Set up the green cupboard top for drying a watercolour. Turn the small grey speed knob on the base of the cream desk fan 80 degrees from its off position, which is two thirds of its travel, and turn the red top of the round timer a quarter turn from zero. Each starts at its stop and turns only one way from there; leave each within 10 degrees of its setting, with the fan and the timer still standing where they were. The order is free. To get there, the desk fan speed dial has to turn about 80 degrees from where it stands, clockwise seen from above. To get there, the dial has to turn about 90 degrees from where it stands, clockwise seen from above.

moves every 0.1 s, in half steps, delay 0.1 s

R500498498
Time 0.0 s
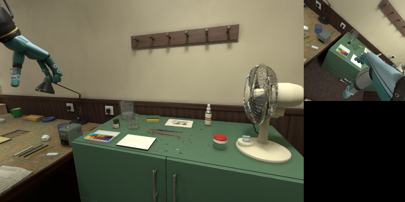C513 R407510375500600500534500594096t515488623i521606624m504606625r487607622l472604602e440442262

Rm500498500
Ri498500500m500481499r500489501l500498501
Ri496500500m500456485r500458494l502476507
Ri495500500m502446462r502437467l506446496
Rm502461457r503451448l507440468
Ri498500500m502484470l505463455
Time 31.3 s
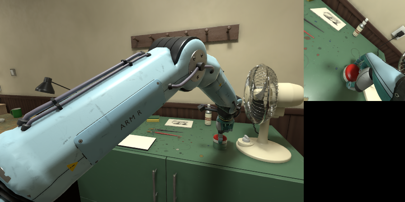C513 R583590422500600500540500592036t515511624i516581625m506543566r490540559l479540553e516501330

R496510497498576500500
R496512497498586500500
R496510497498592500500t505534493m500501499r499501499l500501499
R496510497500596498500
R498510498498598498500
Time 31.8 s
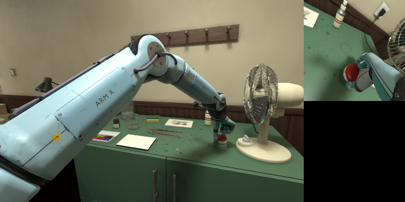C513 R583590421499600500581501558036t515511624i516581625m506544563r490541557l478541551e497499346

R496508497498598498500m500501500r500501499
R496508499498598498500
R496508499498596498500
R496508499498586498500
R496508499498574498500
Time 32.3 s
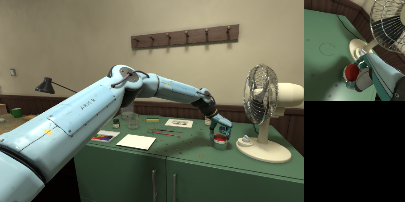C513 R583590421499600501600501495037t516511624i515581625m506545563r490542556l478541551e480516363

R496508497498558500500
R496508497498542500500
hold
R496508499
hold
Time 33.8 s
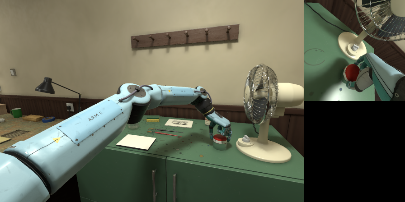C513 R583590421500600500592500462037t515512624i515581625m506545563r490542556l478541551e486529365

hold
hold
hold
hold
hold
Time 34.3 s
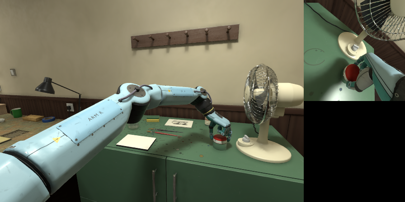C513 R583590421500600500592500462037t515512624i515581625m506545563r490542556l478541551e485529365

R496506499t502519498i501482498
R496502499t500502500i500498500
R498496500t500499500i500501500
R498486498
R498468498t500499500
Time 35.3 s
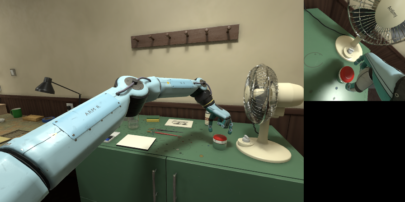C513 R581578420500600500592500462047t515504624i515589625m506544566r490542558l478541553e484523364

R438408438t500492500i500508500m500500505r500500504
R430424427t500495500i500504500m500499505r500500503l500500503
R431444429r500500502l500500502
R441464437r500500502l500500502
R460480458m500500501
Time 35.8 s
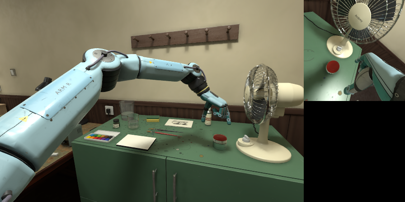C513 R570562408500600501592500462062t515495624i515599626m506544573r490542563l478539558e465503363

Rr500499501
Rr500499501
hold
Rr500499501
hold
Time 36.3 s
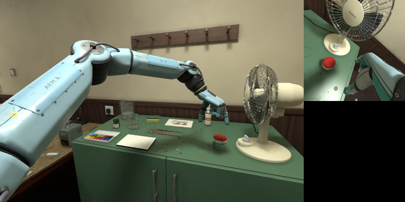C513 R567561404500600500592500462062t515495624i515599626m506544574r490541565l478539559e459498362

hold
hold
R500496498
hold
hold
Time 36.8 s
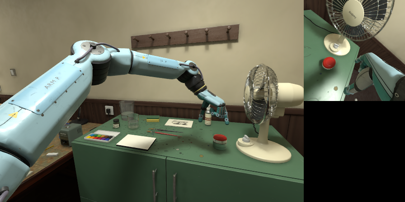C513 R567561404500600500592500462062t515495624i515599626m506544574r490540566l478539559e459498362

hold
hold
hold
hold
hold
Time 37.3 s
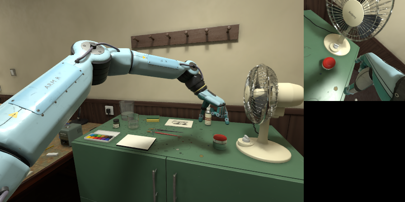C513 R567561404500600500592500462062t515495624i515599626m506544574r490540566l478539559e459498362

hold
hold
hold
hold
hold
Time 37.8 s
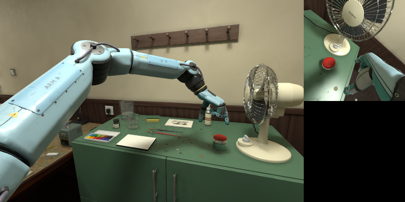C513 R567561404500600500592500462062t515495624i515599626m506544574r490540566l478539559e459498362

hold
hold
hold
hold
hold
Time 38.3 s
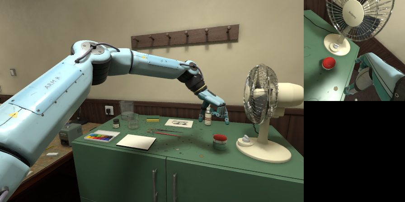C513 R567561404500600500592500462062t515495624i515599626m506544574r490540566l478539559e459498362

hold
hold
hold
hold
hold
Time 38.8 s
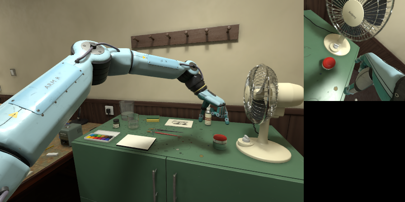C513 R567561404500600500592500462062t515495624i515599626m506544574r490540566l478539559e459498362

hold
hold
hold
hold
hold
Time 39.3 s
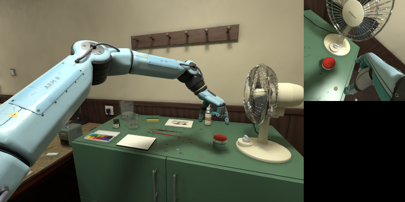C513 R567561404500600500592500462062t515495624i515599626m506544574r490540566l478539559e459498362

hold
hold
hold
hold
hold
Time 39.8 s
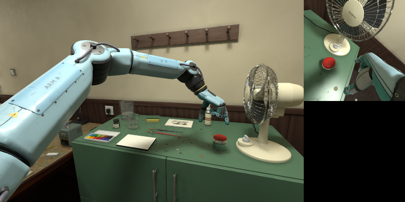C513 R567561404500600500592500462062t515495624i515599626m506544574r490540566l478539559e459498362

hold
hold
hold
hold
hold
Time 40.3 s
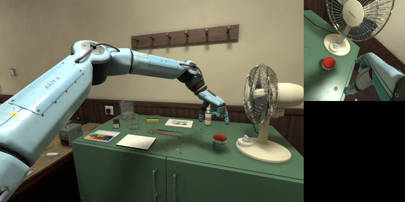C513 R567561404500600500592500462062t515495624i515599626m506544574r490540566l478539559e459498362

hold
hold
hold
hold
hold
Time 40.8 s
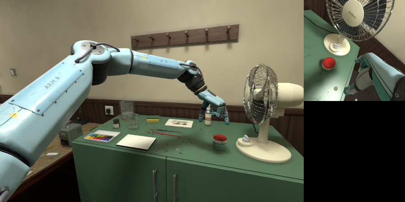C513 R567561404500600500592500462062t515495624i515599626m506544574r490540566l478539559e459498362

hold
hold
hold
hold
hold
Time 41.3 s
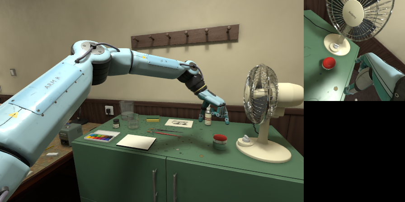C513 R567561404500600500592500462062t515495624i515599626m506544574r490540566l478539559e459498362

hold
hold
hold
hold
hold
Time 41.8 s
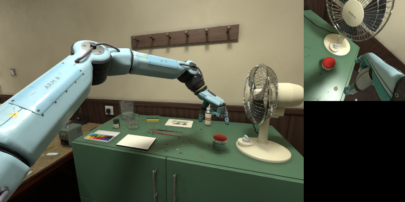C513 R567561404500600500592500462062t515495624i515599626m506544574r490540566l478539559e459498362

hold
hold
hold
hold
hold
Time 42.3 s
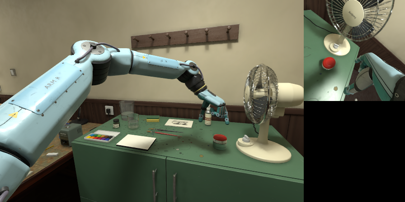C513 R567561404500600500592500462062t515495624i515599626m506544574r490540566l478539559e459498362

hold
hold
hold
hold
hold
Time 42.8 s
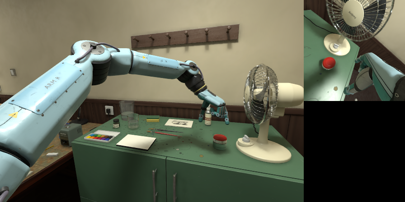C513 R567561404500600500592500462062t515495624i515599626m506544574r490540566l478539559e459498362

hold
hold
hold
hold
hold
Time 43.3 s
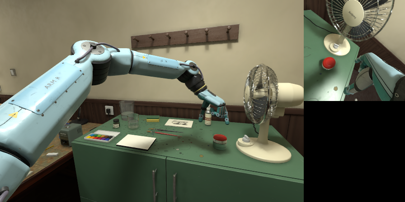C513 R567561404500600500592500462062t515495624i515599626m506544574r490540566l478539559e459498362

hold
hold
hold
hold
hold
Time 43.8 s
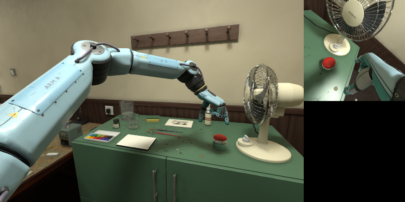C513 R567561404500600500592500462062t515495624i515599626m506544574r490540566l478539559e459498362

hold
hold
hold
hold
hold
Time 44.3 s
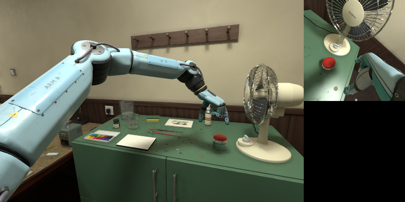C513 R567561404500600500592500462062t515495624i515599626m506544574r490540566l478539559e459498362

hold
hold
hold
hold
hold
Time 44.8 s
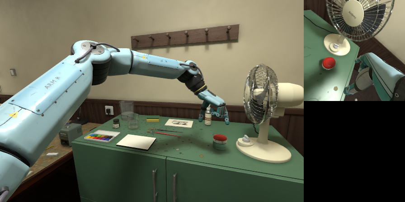C513 R567561404500600500592500462062t515495624i515599626m506544574r490540566l478539559e459498362

done
